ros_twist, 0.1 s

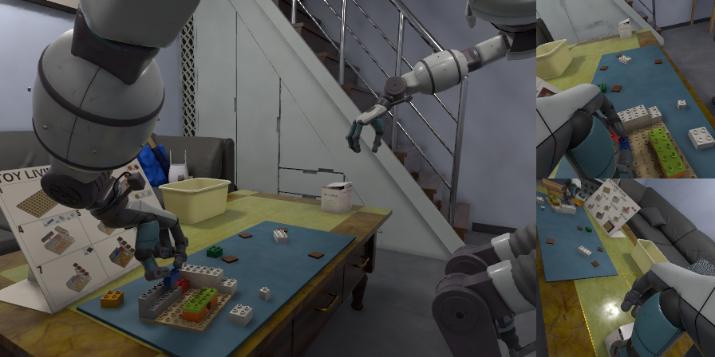R 543 -458 276, 0 0 -100, 70 71 0, 50, tips 22 23 153, 30 93 155, 6 93 154. L 614 439 77, -31 -10 -95, -32 95 1, 14, tips 24 -34 134, 26 -79 136, 9 -56 79. Camera 105 865 369, 55 -82 -16, -83 -56 1

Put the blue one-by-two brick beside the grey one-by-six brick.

right_twist: {linear: {x: 0.000, y: 0.001, z: 0.000}, angular: {x: 0.00, y: 0.00, z: 0.00}}
right_gripper: {position: 0.050}
right_thumb: {thumb_x: 0.000, thumb_y: 0.000, thumb_z: 0.000}
right_index: {index_x: 0.000, index_y: 0.000, index_z: 0.000}
right_middle: {middle_x: 0.000, middle_y: 0.000, middle_z: 0.000}
left_twist: {linear: {x: -0.003, y: -0.004, z: -0.037}, angular: {x: -0.08, y: 0.17, z: 0.00}}
left_gripper: {position: 0.000}
left_thumb: {thumb_x: 0.000, thumb_y: 0.000, thumb_z: 0.000}
left_index: {index_x: 0.000, index_y: 0.000, index_z: 0.000}
left_middle: {middle_x: 0.000, middle_y: 0.000, middle_z: 0.000}
